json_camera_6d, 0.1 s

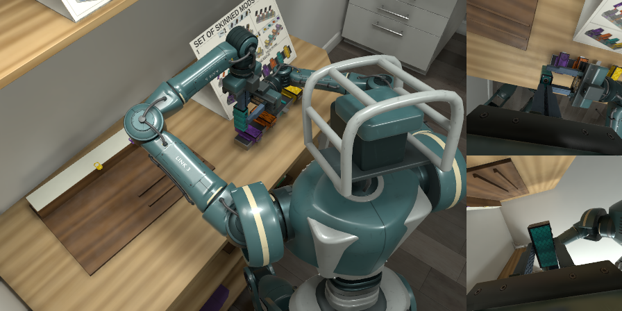R 28 -117 1200, -61 65 -45, 79 48 -39, 37. L 26 -144 1143, 3 60 80, 62 -64 45, 4. Base. Camera 1876, -3 -60 -80
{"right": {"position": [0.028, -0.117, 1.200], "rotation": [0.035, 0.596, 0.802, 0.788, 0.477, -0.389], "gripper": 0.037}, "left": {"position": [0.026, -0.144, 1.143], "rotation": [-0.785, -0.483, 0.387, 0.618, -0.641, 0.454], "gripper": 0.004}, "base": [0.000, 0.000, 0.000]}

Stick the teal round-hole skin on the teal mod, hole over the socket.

{"right": {"position": [0.028, -0.117, 1.200], "rotation": [0.035, 0.597, 0.802, 0.788, 0.477, -0.389], "gripper": 0.000}, "left": {"position": [0.026, -0.144, 1.143], "rotation": [-0.785, -0.484, 0.386, 0.619, -0.642, 0.454], "gripper": 0.005}, "base": [0.000, 0.000, 0.000]}
